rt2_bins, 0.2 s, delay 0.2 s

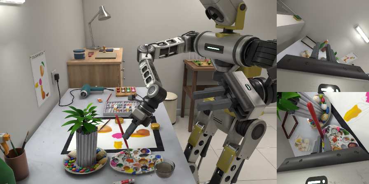R 547 45 114, 62 -3 -78, -60 -67 -44, 8. L 497 396 386, 96 -28 -10, -20 -86 47, 22. Base. Camera 812 762 572, -38 -86 -34, -91 40 0

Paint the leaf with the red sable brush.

0 133 81 132 116 121 100 254 128 128 128 128 128 128 204 128 128 128
